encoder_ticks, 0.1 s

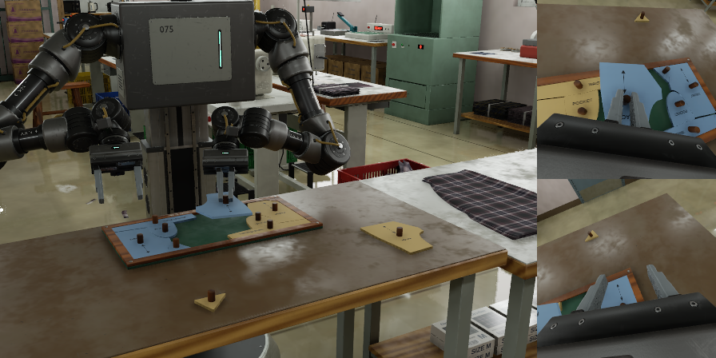R joints 29 49 -62 143 6 -94 -111, 457 -248 141, 76 -6 -65, -8 -100 0, 70. L joints 30 16 -71 131 -35 -100 -89, 394 4 85, 70 -23 -68, -32 -95 0, 13. Torso joints 756. Camera 1723 -382 563, -89 33 -30, 35 94 -1
2382,2607,1339,3679,2119,973,786,70,2388,2227,1241,3536,1652,914,1039,13,756

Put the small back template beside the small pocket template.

2382,2606,1339,3681,2118,971,786,70,2419,2116,1199,3428,1652,829,1130,0,755
